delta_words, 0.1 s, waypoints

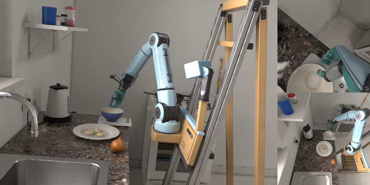R -140 510 1906, -22 77 -60, -32 52 79, 26, tips 15 27 124, 20 68 125, 4 68 125, -12 67 122, -27 69 109. Camera 600, 2 20 98, 100 -9 0

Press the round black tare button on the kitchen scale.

R right 10 up 50 away 10 tipaway 1 ccw 3 tipright 4 open 3t500499500i500501500m500501500r500502500l500502500
